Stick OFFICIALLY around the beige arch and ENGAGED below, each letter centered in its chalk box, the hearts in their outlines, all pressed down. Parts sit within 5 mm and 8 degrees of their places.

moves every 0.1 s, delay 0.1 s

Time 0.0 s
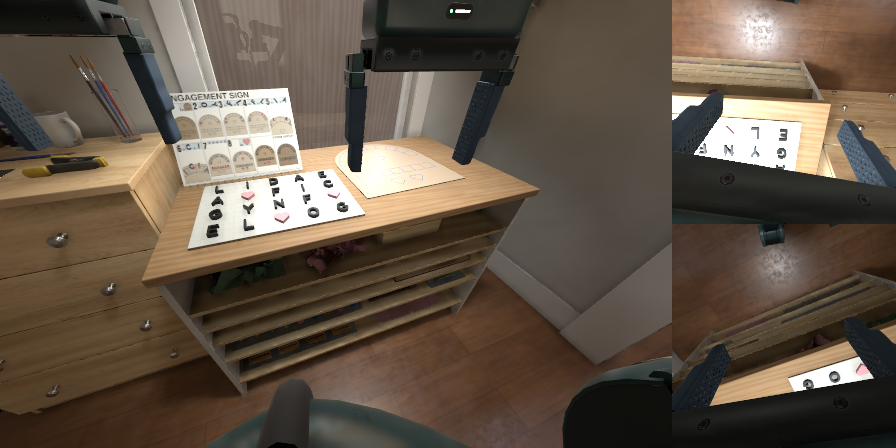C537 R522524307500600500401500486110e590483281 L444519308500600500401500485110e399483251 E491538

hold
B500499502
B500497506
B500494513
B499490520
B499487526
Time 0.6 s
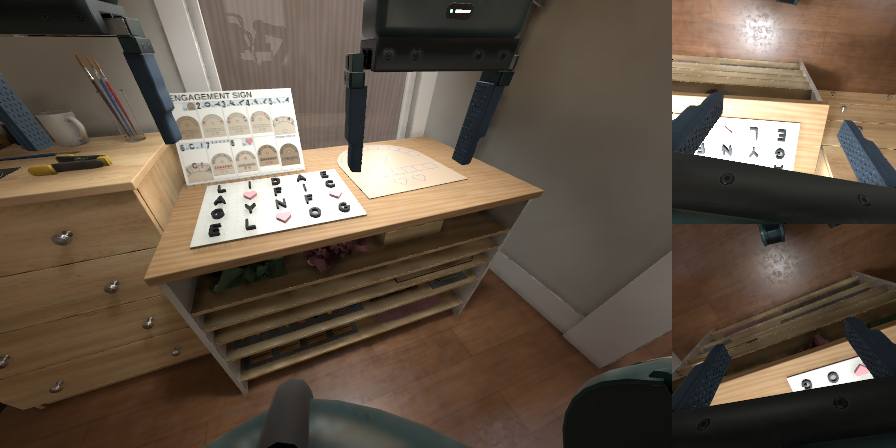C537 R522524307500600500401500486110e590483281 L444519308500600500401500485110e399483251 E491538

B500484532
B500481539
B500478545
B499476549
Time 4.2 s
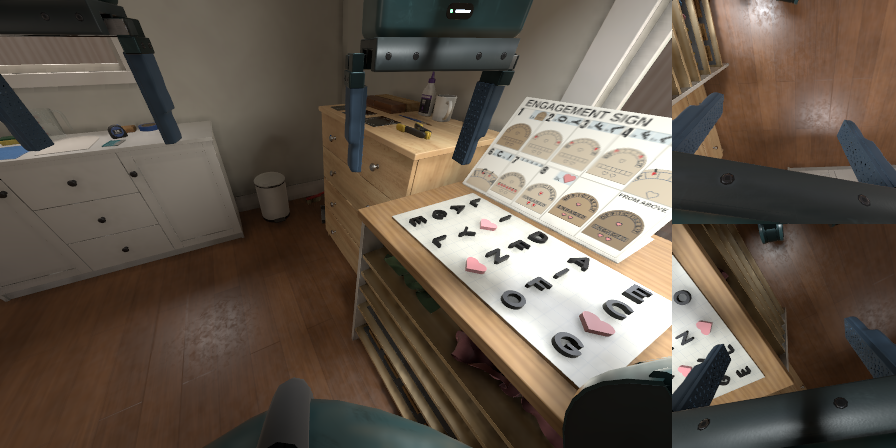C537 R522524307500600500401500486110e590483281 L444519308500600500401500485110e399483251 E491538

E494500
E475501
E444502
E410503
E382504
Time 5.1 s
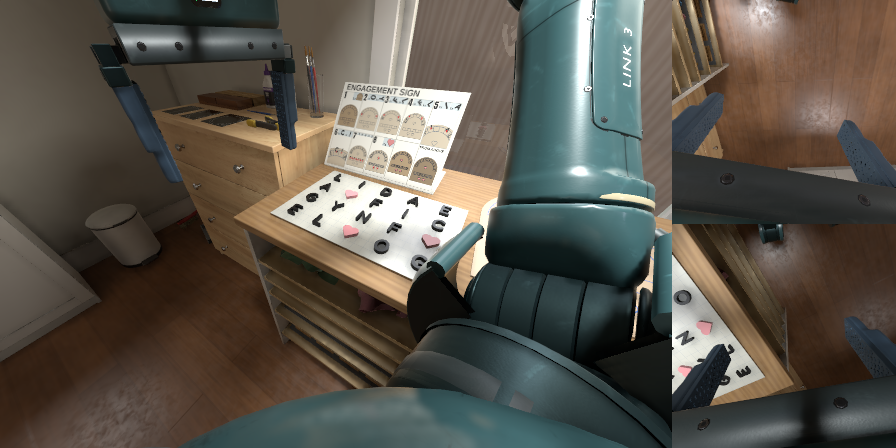C539 R470524305500600500429500430110e541483324 L408518259500600500429500429110e406482186 E454539

E415503
E450502
hold
hold
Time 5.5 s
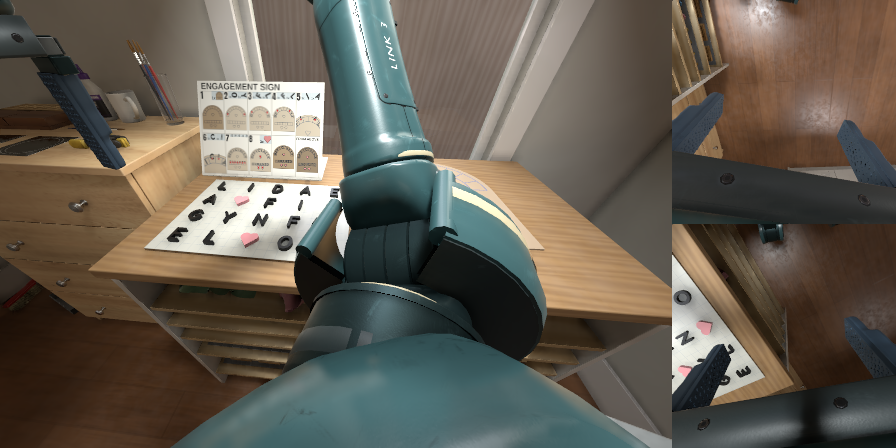C539 R442524286500600500464500407110e499483333 L404518219500600500465500406110e432482151 E430540

hold
hold
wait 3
R500500499499501500500
R500501496497502500500
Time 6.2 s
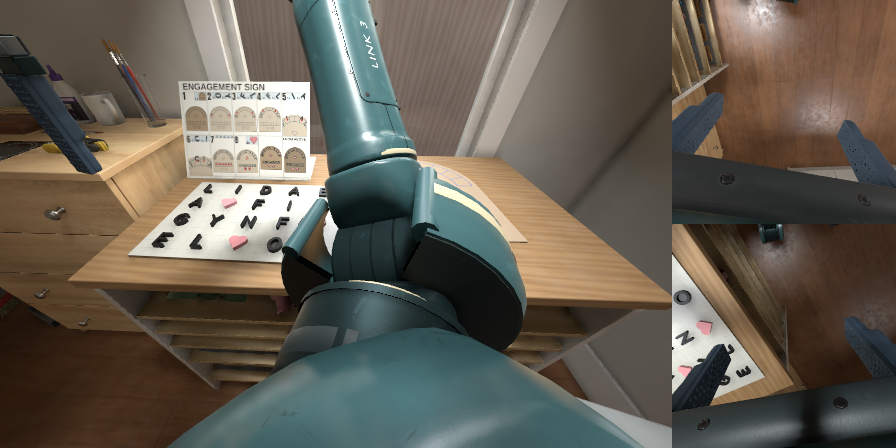C539 R440524285500600500467500406110e495482333 L404518216500600500467500405110e434482150 E428540

R499502491494503500500
R498502487491505501500
R498501483489508500500
R499500479486510499500
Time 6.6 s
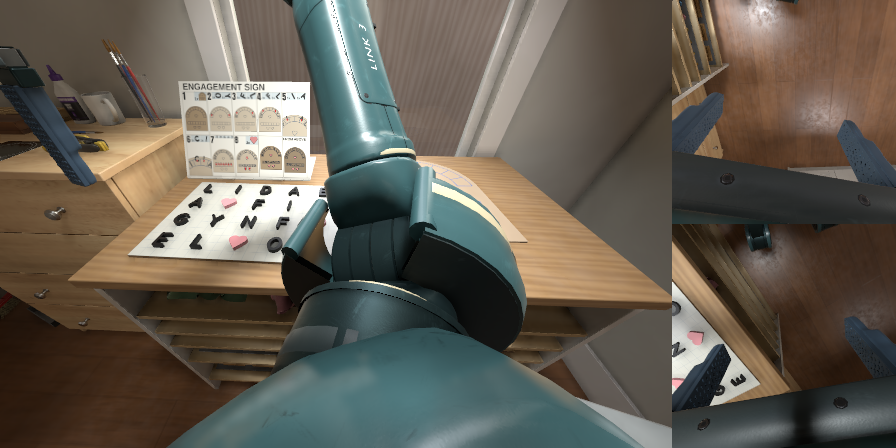C539 R440524281500600492462492408110e495484334 L404518216500600500467500405110e434482150 E428540

R498499475482512499500e497510510
R498496471479514498500e496513513
R499492469477517495500e497513512
R499487468474519492500e498514512
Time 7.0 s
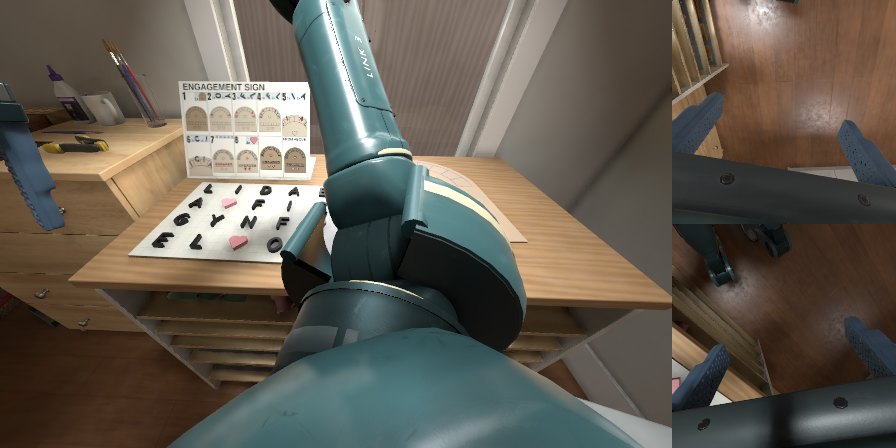C539 R439524270497594467446471421110e494487337 L404518216500600500467500405110e434482149 E428540

R498482468472521489500e499516514
R498475469469522486500e499517514
R496469471467524482500e500519515
R494463477465524478500e500520515
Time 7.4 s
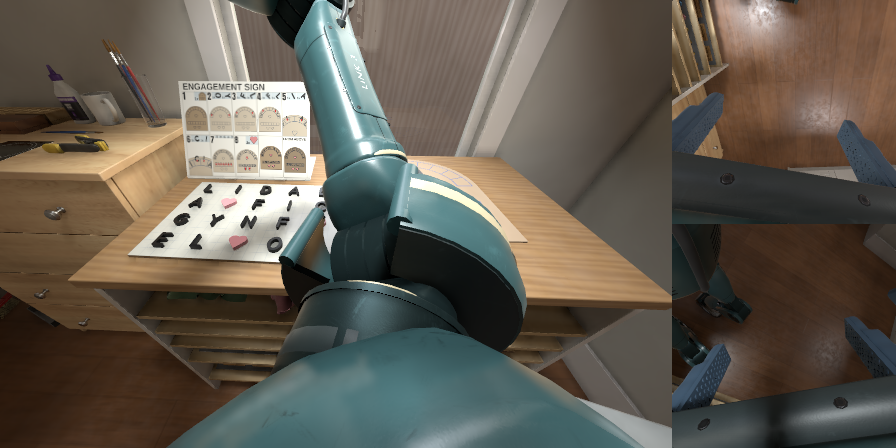C539 R438516256494574433421456458110e494494343 L404518216500600500467500405110e434482149 E428540

R492457483463524474500e502521516
R488453492461524470500e503522515
R484451502460523465500e504524515
R480451512458521462500e505525515
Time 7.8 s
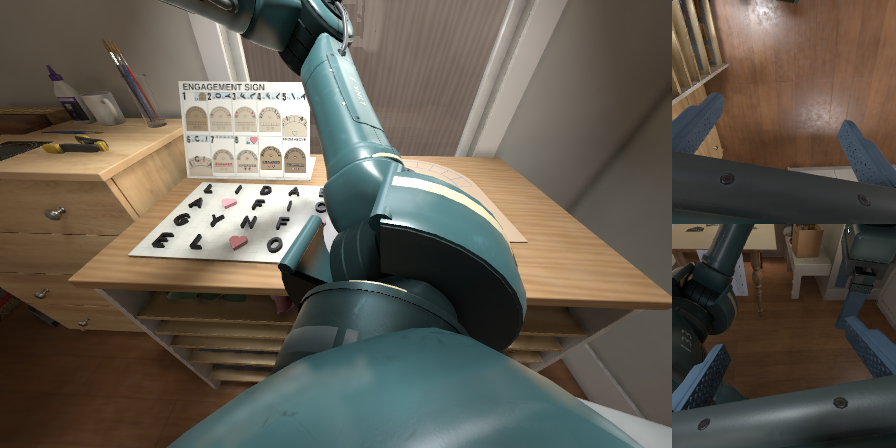C539 R434498249484532407402482510110e494502349 L404518216500600500467500405110e434482150 E428540

R477454523456519459500e507525514
R473459535454517457500e509525513
R469467545452515456500e509525512
R468477553451513456500e511524511
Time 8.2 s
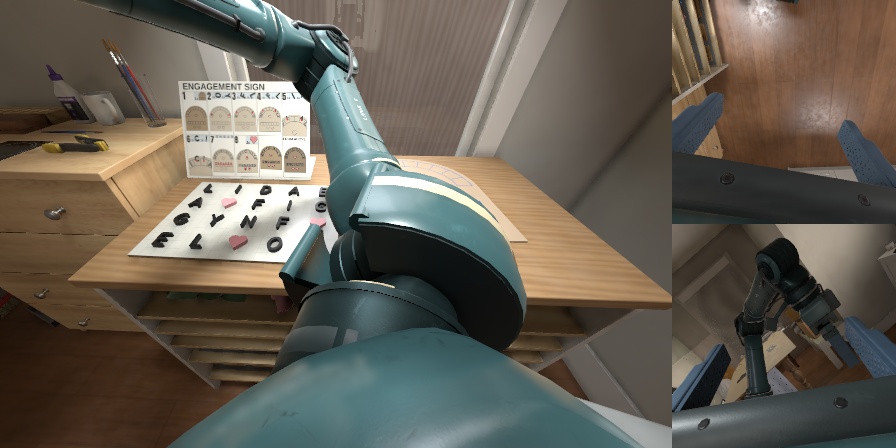C539 R424478258461485409420554526110e498512355 L404518216500600500467500405110e434482150 E428540

R468489560450512456500
R469501565448511457500e514523509
R472514568447511459500
R477526568446511461500
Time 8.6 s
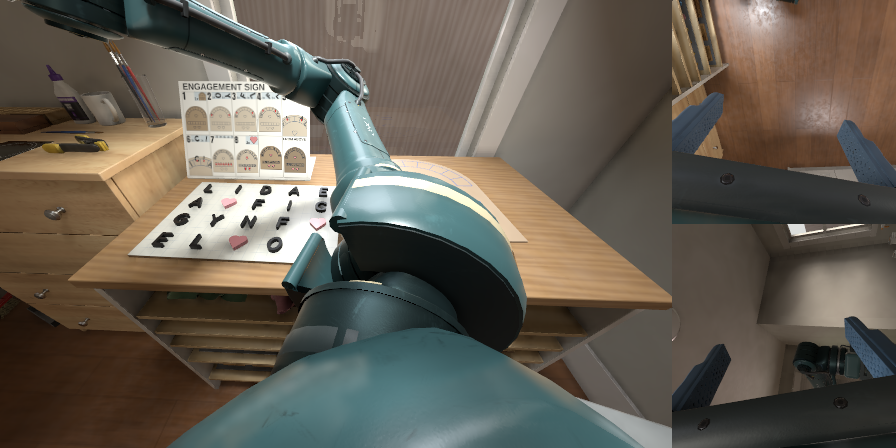C539 R411473283428463442473593475110e503522360 L404518216500600500467500405110e434482150 E428540

R483538566446512463500
R490548563447514465500
R498555558449516468500
R506562553450519469500
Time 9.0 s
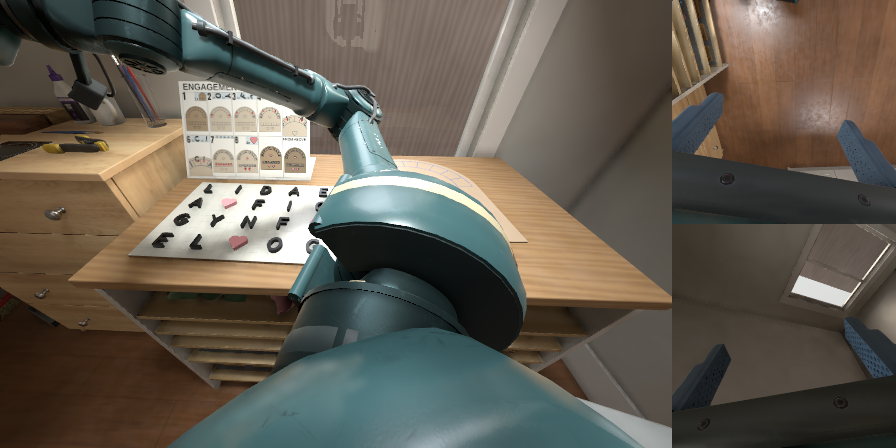C539 R404488312403480483506549413110e511531362 L404518216500600500467500405110e434482149 E428540

R513570550452522469500
R520578545455524469500
R528582538457526469500
R537579530461527469500
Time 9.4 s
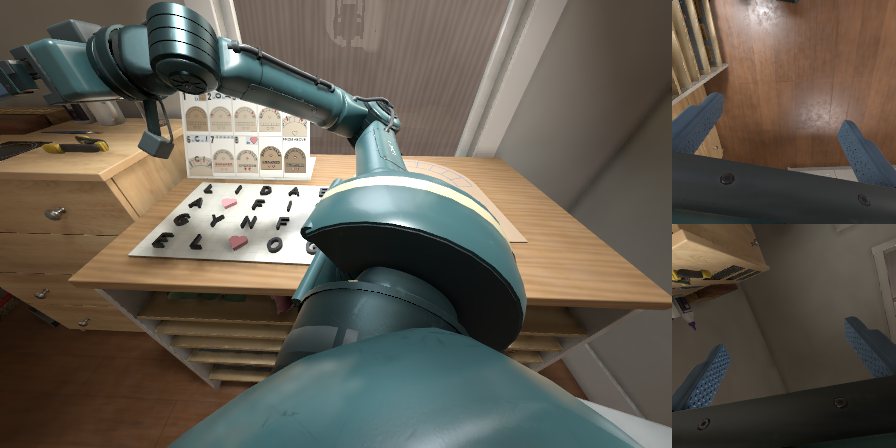C539 R409518334404525513482478404110e520536362 L404518216500600500467500405110e434482149 E428540

R545572522466527470500
R550564514470527471500
R552554508474526472500
R552545503478524474500
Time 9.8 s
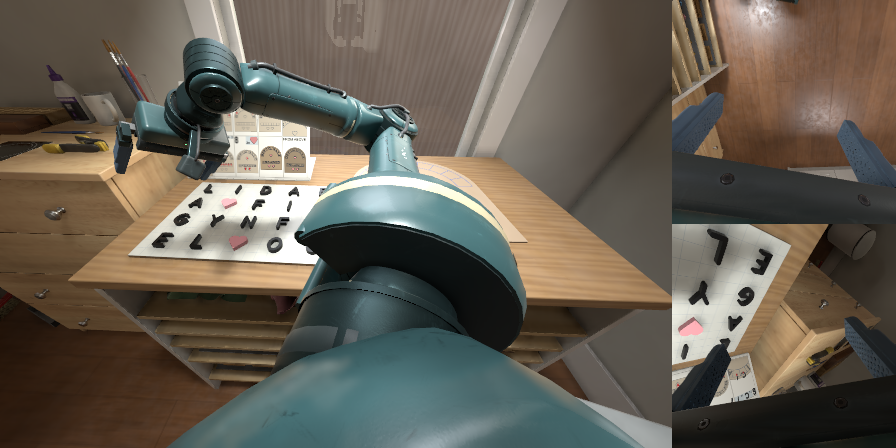C539 R428550344433571520433453442110e528538361 L404518216500600500467500405110e434482149 E428540

R551536500482523476500
R548529498485521477500
R544522496488518479500
R538516495490515482500
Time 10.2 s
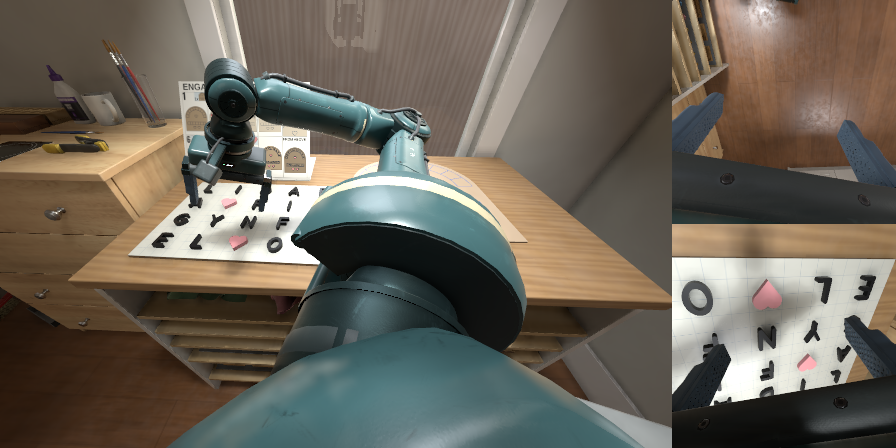C539 R450567343469594511406471483110e534539360 L404518216500600500467500405110e434482149 E428540

R533511495492512485500
R526507497495509488500
R520504497497507490500
R514503498497505493500
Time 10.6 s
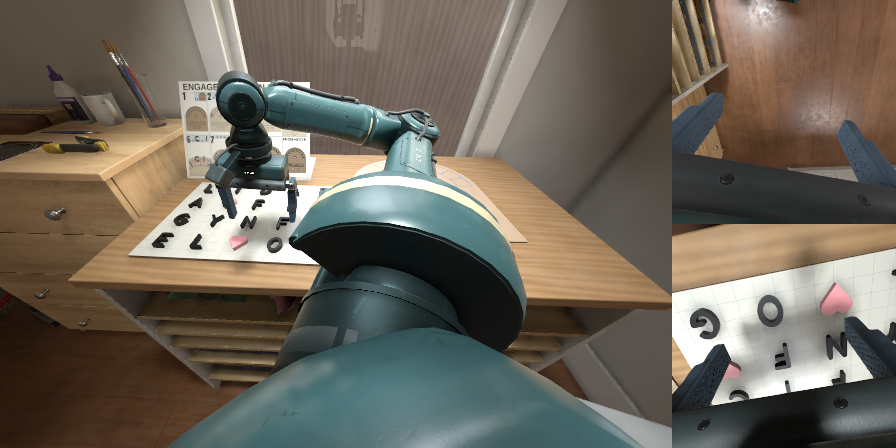C539 R465573341493600503400493504110e538539359 L404518216500600500467500405110e434482149 E428540

R508502499498503496500
hold
hold
hold
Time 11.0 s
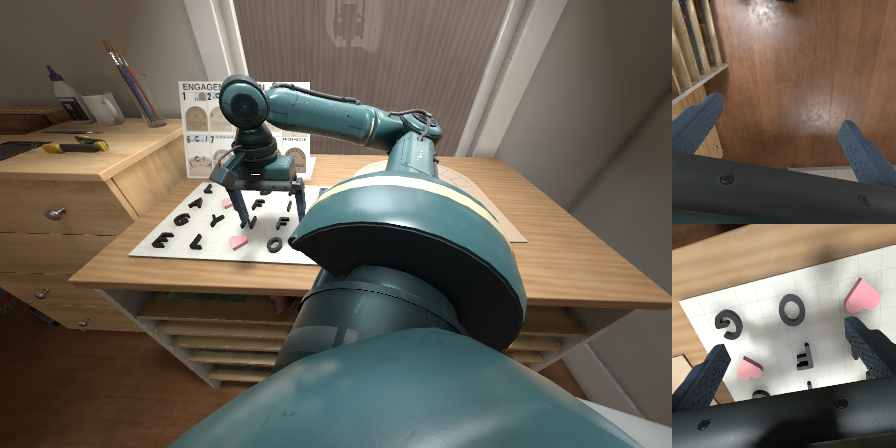C539 R469574341500600500400500509110e538539358 L404518216500600500467500405110e434482149 E428540

R496505499500500500460
R493512499500499500460
R493524499500499500460
R495532499500499501460
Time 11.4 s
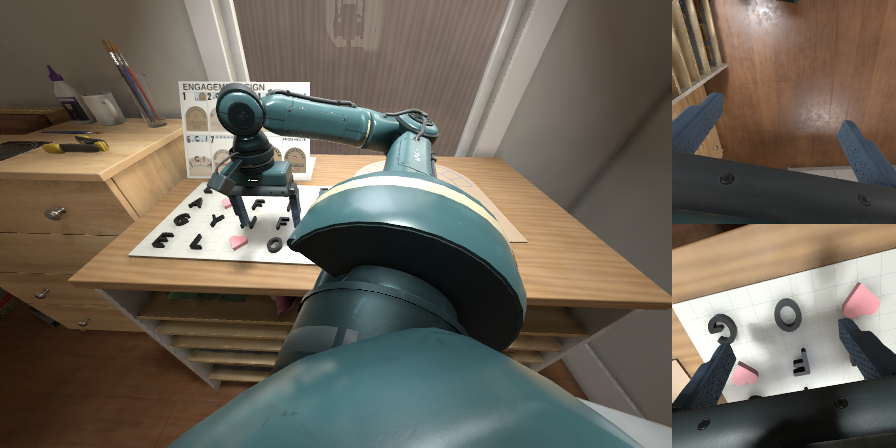C539 R467576340500600500400500509100e537539359 L404518216500600500467500405110e434482149 E428540

R497529500500500501460
R499520500500500500467
R500516499
R500514499
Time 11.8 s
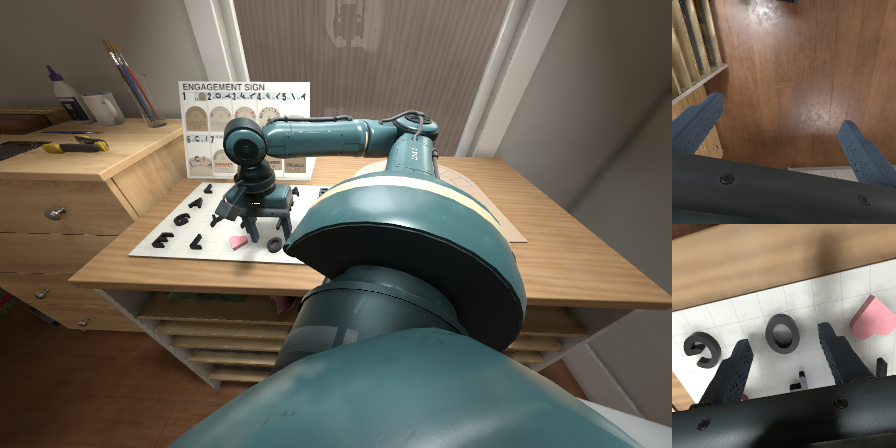C539 R466589340500600500400500508059e538540359 L404518216500600500467500405110e434482149 E428540

R500509500
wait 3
R500500500500500500460
R500500500500500500460
R500500500500500500460
hold
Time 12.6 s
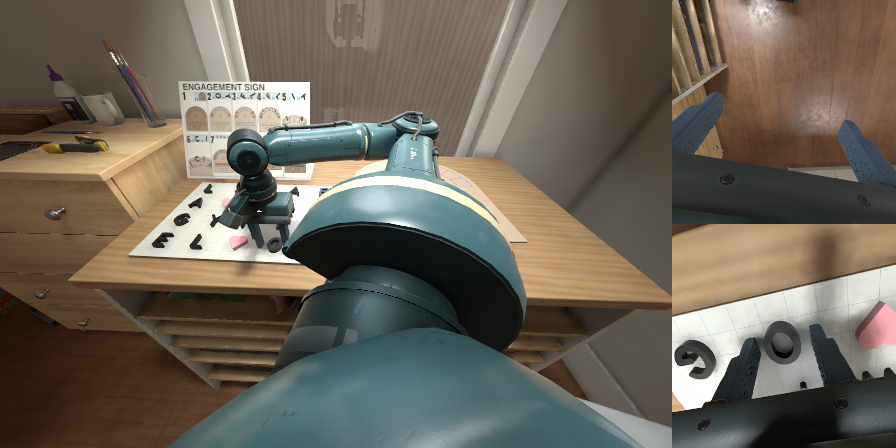C539 R466592340500600500400500508049e538540359 L404518216500600500467500405110e434482149 E428540

hold
R500500500500500500460
R499500500500500501466
hold
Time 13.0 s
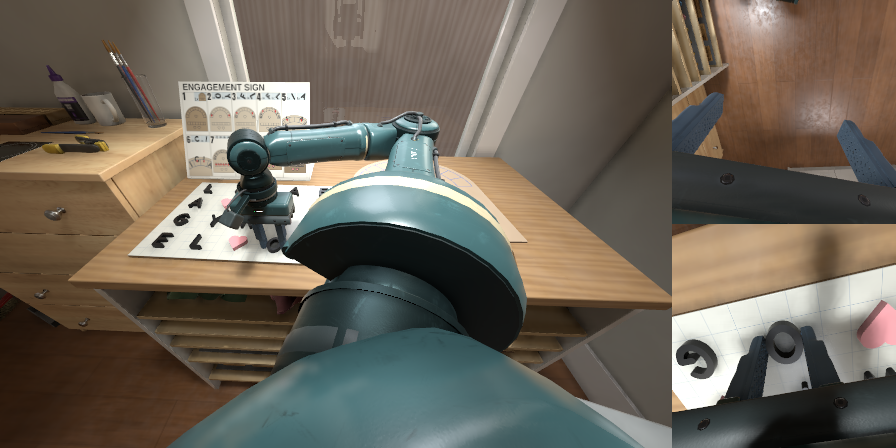C539 R466592340500600500400500508033e538540359 L404518216500600500467500405110e434482149 E428540

R500496501
R501490502
R507483509500497500500
R515477519500493500500e517501495
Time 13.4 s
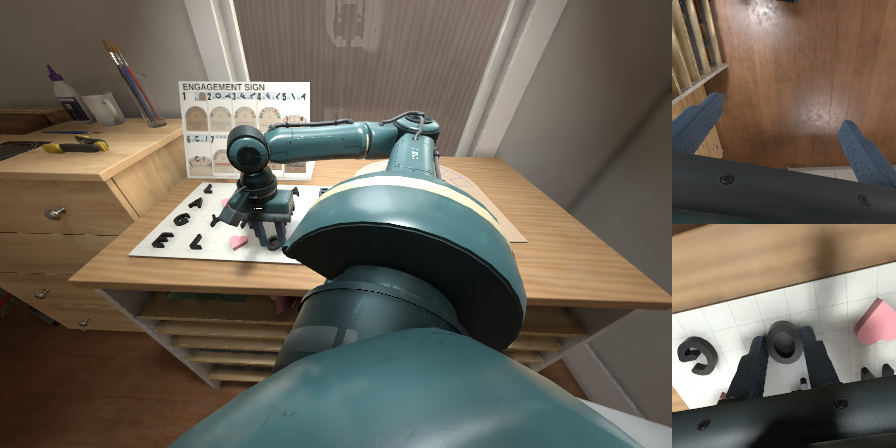C539 R466590341500600500400500508033e539540358 L404518216500600500467500405110e434482149 E428540

R525479531500487499500e528502490
R534487543500480499500e536503485
R539495550499474499500e537502481
R541499552499469499500e532502481
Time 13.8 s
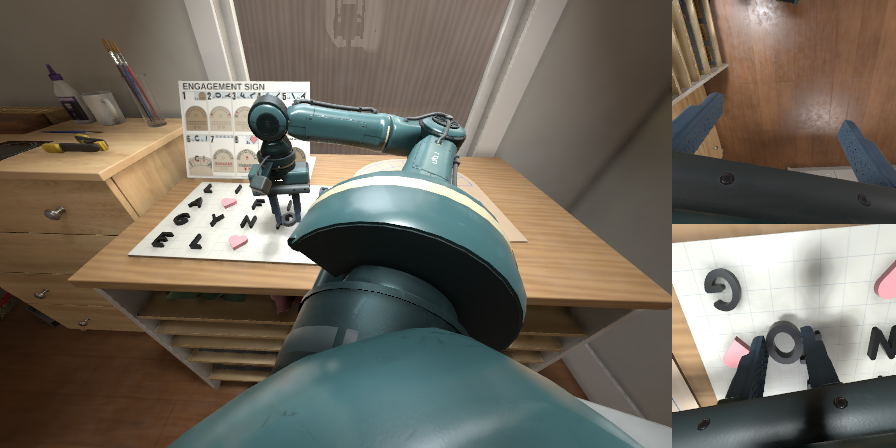C539 R476582353500600500401500489033e550540353 L404518216500600500467500405110e434482150 E428540

R540500552500466500500e526501483
R540500550500465500500e520500486
R540500550500465499500e513500490
R540500552500465499500e507500495
